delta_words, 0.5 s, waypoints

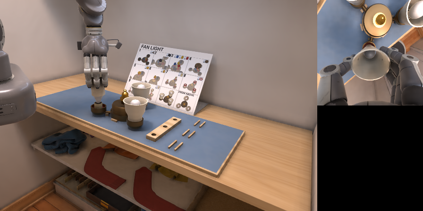R -230 276 915, 4 100 -4, 20 -5 -98, 68, tips 0 -45 175, 30 34 177, 0 46 178, -30 36 178. Base. Camera 440, 2 38 93, 100 -6 0

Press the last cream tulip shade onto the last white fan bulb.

R left 5 down 46 near 1 tipaway 2 tipright 6 close 15t500528493i500488497m500473495r500486497 B500500500
